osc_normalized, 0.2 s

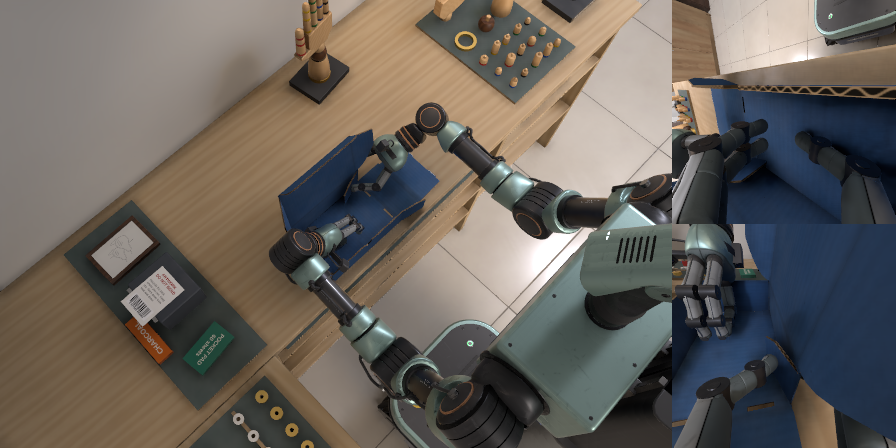R 595 -45 48, 22 87 -43, 97 -20 10, 14, tips 0 -15 144, 12 15 146, -12 16 146. L 514 53 27, -4 -65 -76, 9 75 -65, 28, tips 0 20 143, 12 -25 146, -12 -25 147. Base. Camera 158 432 1402, 27 -26 -93, -71 -71 -1

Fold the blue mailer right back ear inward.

[-0.001, 0.000, -0.002, 0.000, 0.000, 0.000, 0.83, 0.000, 0.006, 0.000, 0.000, -0.007, 0.000, 0.000, -0.007, 0.000, 0.000, 0.000, 0.000, 0.000, 0.000, 0.000, -0.13, 0.000, 0.000, 0.000, 0.000, 0.000, 0.000, 0.000, 0.000, 0.000, 0.000, 0.000, 0.000]
